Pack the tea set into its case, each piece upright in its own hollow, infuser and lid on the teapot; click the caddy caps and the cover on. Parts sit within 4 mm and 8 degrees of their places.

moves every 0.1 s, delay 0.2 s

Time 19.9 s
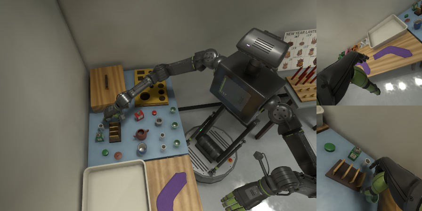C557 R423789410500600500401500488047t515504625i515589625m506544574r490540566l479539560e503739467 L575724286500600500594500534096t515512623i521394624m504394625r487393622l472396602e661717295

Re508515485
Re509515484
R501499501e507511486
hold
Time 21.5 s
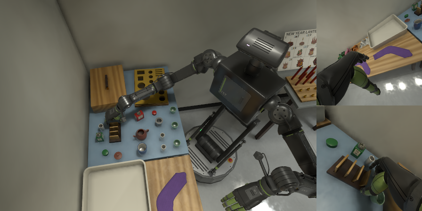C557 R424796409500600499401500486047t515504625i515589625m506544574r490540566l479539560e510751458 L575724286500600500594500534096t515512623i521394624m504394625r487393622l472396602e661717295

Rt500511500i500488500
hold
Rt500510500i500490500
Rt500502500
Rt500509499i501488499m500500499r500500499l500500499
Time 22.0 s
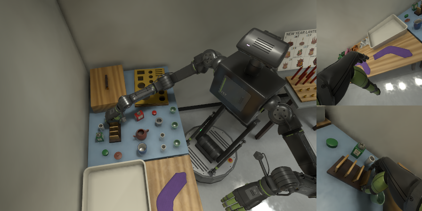C557 R424796409500600499401500486034t515513625i515579625m506544574r490540566l479539560e510751458 L575724286500600500594500534096t515512623i521394624m504394625r487393622l472396602e661717295

Rt501523496i503475495m500500497r500500497l500500497
Rt502535491i504465489
Rt503533492i504468490m500500497r500500497l501500497
R500495501t502531492i504469491m500500497r500500497l501501498
R500489502t501525495i504475494m500500497r500500497l501501498
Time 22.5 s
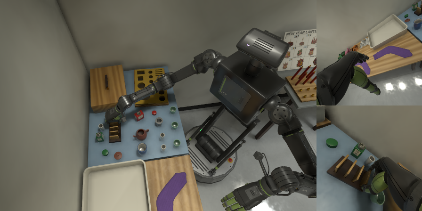C557 R424796409500600499401500486031t515514625i514577625m506544571r490540564l479539557e510751458 L575724286500600500594500534096t515512623i521394624m504394625r487393622l472396602e661717295

R502477504t501519497i502481496m500500497r500500497l500500498
R505464508500500499500t501514498i502486498m500500497r500500497l500500498
R512456518t501510499i502489499m500500497l500500498
R521456533t500508499i501491499m500500497r500501498l500501498
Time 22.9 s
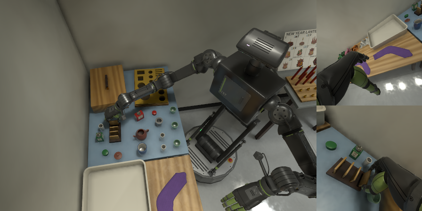C557 R424790410500600499401500487032t515514625i514577625m506544568r490540560l479540554e509750460 L575724286500600500594500534096t515512623i521394624m504394625r487393622l472396602e661717295

R528463546500501500500t500507499i501492499m500501498
R532472553t500512499i501488498r500501499l500501499
R535480556t501517498i502483497r500502499
R536486556500501499500t501522497i502480496m500500499
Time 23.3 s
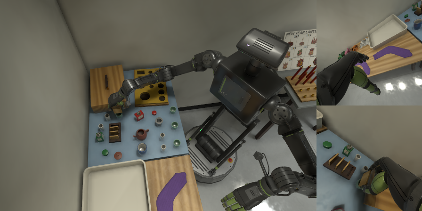C557 R433773425499600499401499487033t515513624i515577625m506544564r490540558l479541552e511749474 L575724286500600500594500534096t515512623i521394624m504394625r487393622l472396602e661717295

R536490557i502479496
R536493558i502480496r499501499
R536495558501501499500t501519497i502481496l500501499
R537497558t501518498i502483497
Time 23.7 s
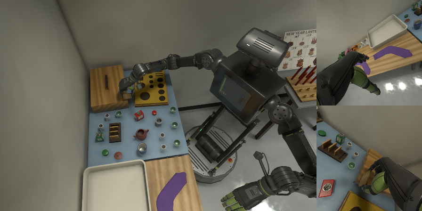C557 R448767449499600499401499488032t515513624i515577625m506545563r490542557l478541552e523748498 L575724287500600500594500534096t515512623i521394624m504394625r487393622l472396602e661717295

R536499558t501516498i502484497
R536500559501501499500
R537500559501502499500i502485498
R537501559t501516498
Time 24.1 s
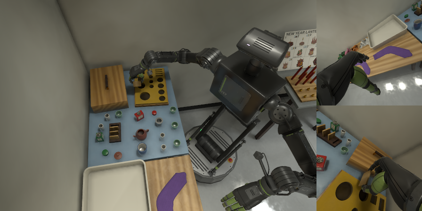C557 R462766474499600499401499489032t515513624i515577625m506545563r490543556l478542551e543749512 L575724287500600500594500534096t515512623i521394624m504394625r487393622l472396602e661717295

R537504559500501499500
R536506559500502499500
R536509559
R535513557
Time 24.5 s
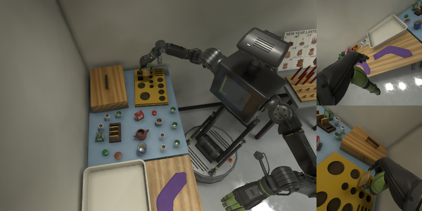C557 R478767499500600499400500491032t515513624i516577626m506545563r490543556l478542551e564753515 L575724287500600500594500534096t515512623i521394624m504394625r487393622l472396602e661717295

R533519553501501500500
R530525547
R523529536
R514531522
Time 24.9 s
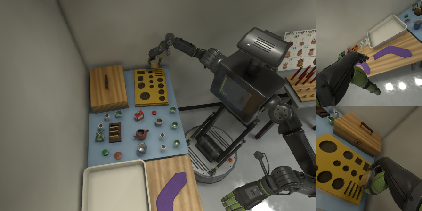C557 R492773523500600500400500493032t515513624i516577626m506545563r490543556l478542551e582753514 L575723287500600500594500534096t515512623i521394624m504394625r487393622l472396602e661717295

R506527511t502515498i501485497
R502519503
R500510500
Rt501517498
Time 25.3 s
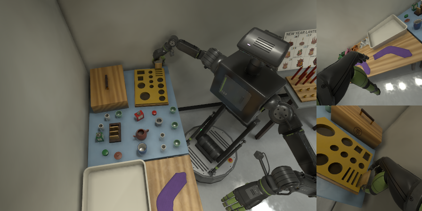C557 R497786532500600500400500493032t516513624i515577625m506545563r490543556l478542551e589755511 L576723287500600500594500534096t515512623i521394624m504394625r487393622l472396602e661717295

Rt501518497i501483497
hold
hold
Rt500517498
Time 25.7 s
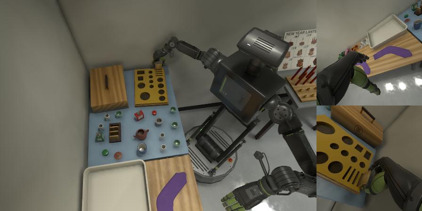C557 R497787532500600500400500493032t516513624i515577625m506545563r490543556l478542551e589756510 L576723287500600500594500534096t515512623i521394624m504394625r487393622l472396602e661717295

Rt500516498i502484497
hold
Rt500515498i502485498
Ri502486498
hold
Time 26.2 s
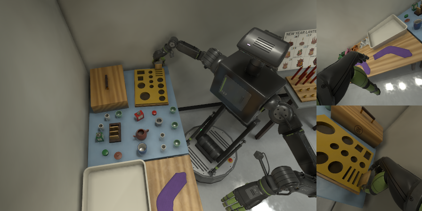C557 R497787532500600500400500493032t516513624i514577625m506545563r490543556l478542551e589756510 L575723287500600500594500534096t515512623i521394624m504394625r487393622l472396602e661717295

hold
hold
R499500499t501516498i502484497
hold
hold
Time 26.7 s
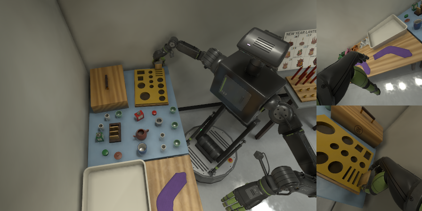C557 R497787532500600500400500493032t515513624i515577625m506545563r490543556l478542551e589756510 L575723287500600500594500534096t515512623i521394624m504394625r487393622l472396602e661717295

hold
R501499499500499501500t501517498i502484497
R503498498498499505500
R505499498497498507500
Rt501518498i501483497
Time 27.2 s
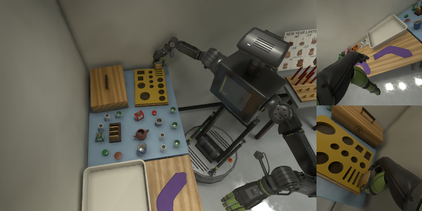C557 R497787531498600500400498492032t516513624i515577625m506545563r490543556l478542551e589756510 L575723287500600500594500534096t515512623i521394624m504394625r487393622l472396602e661717295

R500501500i501482497
R498502500t501519497
R498503500t501518498i502483497
Rt501517498i502484497
